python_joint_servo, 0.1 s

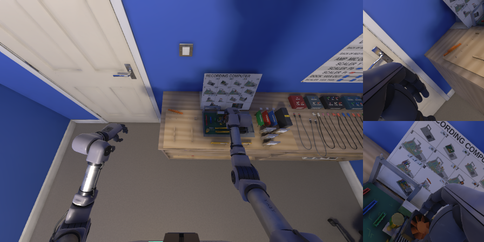R joints 25 7 58 9 -43 -4, 624 -341 105, 6 0 -100, 100 -2 6, 43, tips 15 18 124, 23 76 125, 5 76 125, -12 43 56, -28 40 51. L joints -8 30 123 31 -73 2, 432 342 246, 0 0 -100, -97 26 0, 32, tips 15 -23 124, 23 -71 125, 5 -70 125, -11 -40 66, -27 -38 59. Torso joints 776. Base. Head 0 66. Camera 220 0 926, 41 0 -91, 0 -100 0
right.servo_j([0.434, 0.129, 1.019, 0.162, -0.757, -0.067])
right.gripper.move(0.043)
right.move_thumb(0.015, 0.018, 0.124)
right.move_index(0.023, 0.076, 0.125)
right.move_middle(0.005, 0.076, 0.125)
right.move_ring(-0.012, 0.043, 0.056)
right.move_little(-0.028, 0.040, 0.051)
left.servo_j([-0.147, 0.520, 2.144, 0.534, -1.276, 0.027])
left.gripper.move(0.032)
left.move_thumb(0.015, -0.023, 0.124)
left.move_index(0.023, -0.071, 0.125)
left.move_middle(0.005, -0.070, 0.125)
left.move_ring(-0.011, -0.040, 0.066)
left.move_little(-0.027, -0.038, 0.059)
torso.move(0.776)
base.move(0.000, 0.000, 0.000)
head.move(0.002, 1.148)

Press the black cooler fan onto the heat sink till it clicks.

right.servo_j([0.441, 0.130, 0.995, 0.175, -0.740, -0.086])
right.gripper.move(0.028)
right.move_thumb(0.021, 0.062, 0.106)
right.move_index(0.021, 0.052, 0.119)
right.move_middle(0.005, 0.054, 0.118)
left.move_thumb(0.016, -0.023, 0.124)
left.move_index(0.022, -0.070, 0.125)
left.move_middle(0.005, -0.071, 0.125)
left.move_ring(-0.012, -0.040, 0.065)
